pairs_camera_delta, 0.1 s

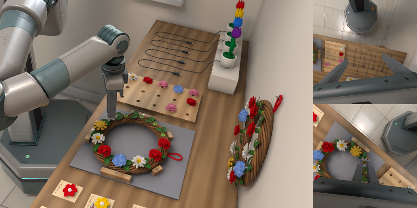R -147 25 962, -12 75 65, -25 -65 72, 14. L -49 -467 1168, -12 75 65, -8 -66 75, 128. Camera 728, 12 -75 -65

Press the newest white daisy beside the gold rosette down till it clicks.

R: position x=+5 y=-12 z=-3 rotation rx=-0.1 ry=+1.1 rz=+1.0 grip=+36 | L: position x=+1 y=+1 z=-1 rotation rx=+0.1 ry=-0.1 rz=+0.0
